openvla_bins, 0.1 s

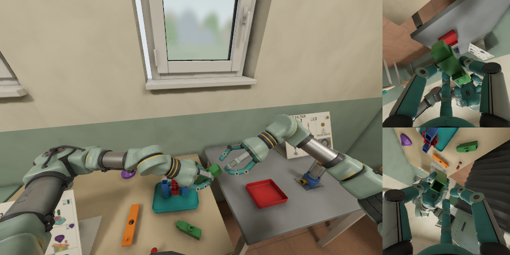R 138 147 471, -77 62 15, 27 52 -81, 38, tips 0 -47 146, 15 9 147, -15 8 147. L 64 198 482, 77 43 47, -24 -49 84, 17, tips 0 37 147, 5 -4 146, -5 -3 145. Base. Head 12 30. Camera 686, 0 -87 -50

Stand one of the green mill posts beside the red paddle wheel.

128 128 128 128 128 128 69 128 128 128 128 128 128 128 128 128 128 128 128 128 128 128 36 128 128 128 128 128 128 128 128 128 128 128 128 128 128
